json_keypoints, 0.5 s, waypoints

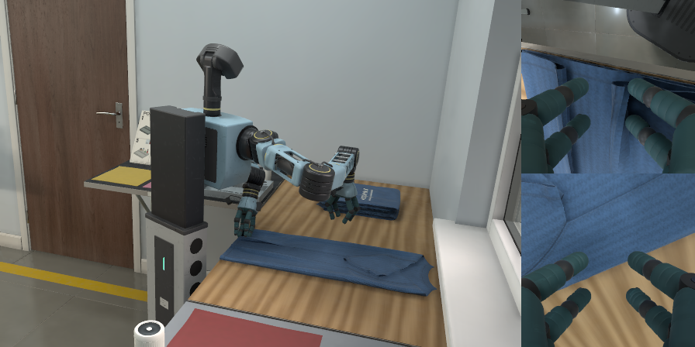R 289 -421 131, 0 0 -100, -1 100 0, 32, tips 18 -24 131, 19 24 131, -19 24 131, -19 -24 131. L 91 -136 32, -48 -23 -85, 76 37 -53, 32, tips 18 24 131, 19 -24 131, -19 -24 131, -19 24 131. Base. Camera -1143 -1256 779, 73 62 -30, 66 -75 5
{"right": {"points": [289.8, -421.5, 251.1, 289.7, -447.3, 131.0, 288.9, -395.3, 131.2], "thumb": [18.4, -24.0, 131.5], "index": [18.6, 24.1, 131.1], "middle": [-18.6, 24.4, 131.1], "ring": [-18.6, -23.9, 131.4]}, "left": {"points": [148.1, -108.0, 133.9, 110.3, -126.6, 18.6, 71.0, -145.7, 46.2], "thumb": [18.5, 24.0, 131.2], "index": [18.6, -23.9, 131.2], "middle": [-18.6, -24.1, 131.3], "ring": [-18.6, 24.3, 131.1]}, "base": [0.0, 0.0, 0.000]}

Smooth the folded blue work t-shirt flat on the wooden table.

{"right": {"points": [289.8, -421.6, 251.1, 289.7, -447.6, 131.0, 289.0, -395.0, 131.2], "thumb": [18.4, -24.1, 131.4], "index": [18.6, 24.8, 131.2], "middle": [-18.6, 23.9, 131.0], "ring": [-18.6, -24.0, 131.3]}, "left": {"points": [156.6, -104.2, 134.7, 121.1, -121.0, 18.4, 80.9, -140.7, 45.2], "thumb": [18.5, 24.3, 131.3], "index": [18.6, -24.0, 131.2], "middle": [-18.6, -24.2, 131.2], "ring": [-18.6, 23.9, 131.0]}}
